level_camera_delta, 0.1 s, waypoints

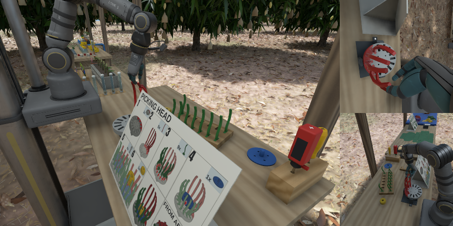R -130 220 722, -3 80 61, -51 51 -69, 8, tips 12 26 105, 13 54 105, 5 38 54. Base. Camera 479, 0 46 89, 100 0 0

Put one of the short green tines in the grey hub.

R584496519479512495508t500494500i500505500m500499507 B499501500
